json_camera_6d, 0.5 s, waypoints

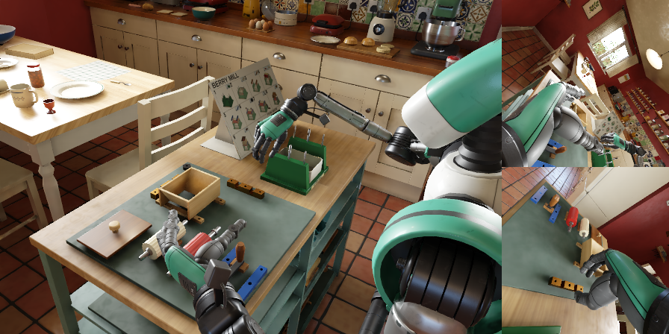R 47 -33 1179, -26 77 58, -72 25 -65, 35, tips 15 22 124, 24 72 126, 6 72 126, -10 40 66, -22 39 60. L -74 90 642, 23 -56 79, 97 7 -24, 96, tips 15 12 123, 21 -106 124, 4 -106 125, -13 -107 122, -28 -104 102. Base. Camera 738, 5 -85 -52
{"right": {"position": [0.047, -0.033, 1.179], "rotation": [0.643, 0.588, -0.491, -0.721, 0.248, -0.648], "gripper": 0.035, "thumb": [0.015, 0.022, 0.124], "index": [0.024, 0.072, 0.126], "middle": [0.006, 0.072, 0.126], "ring": [-0.010, 0.040, 0.066], "little": [-0.022, 0.039, 0.060]}, "left": {"position": [-0.074, 0.090, 0.642], "rotation": [-0.079, -0.824, -0.562, 0.969, 0.070, -0.238], "gripper": 0.096, "thumb": [0.015, 0.012, 0.123], "index": [0.021, -0.106, 0.124], "middle": [0.004, -0.106, 0.125], "ring": [-0.013, -0.107, 0.122], "little": [-0.028, -0.104, 0.102]}, "base": [0.000, 0.000, 0.000]}

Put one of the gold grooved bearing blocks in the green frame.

{"right": {"position": [-0.014, 0.043, 1.233], "rotation": [0.822, 0.482, -0.302, -0.521, 0.425, -0.740], "gripper": 0.036, "thumb": [0.015, 0.022, 0.125], "index": [0.023, 0.072, 0.126], "middle": [0.006, 0.072, 0.126], "ring": [-0.010, 0.040, 0.066], "little": [-0.021, 0.039, 0.059]}, "left": {"position": [-0.075, 0.090, 0.642], "rotation": [-0.079, -0.823, -0.562, 0.969, 0.070, -0.238], "gripper": 0.096, "thumb": [0.015, 0.012, 0.123], "index": [0.021, -0.106, 0.124], "middle": [0.004, -0.106, 0.125], "ring": [-0.013, -0.107, 0.122], "little": [-0.028, -0.104, 0.102]}, "base": [0.000, 0.000, 0.000]}
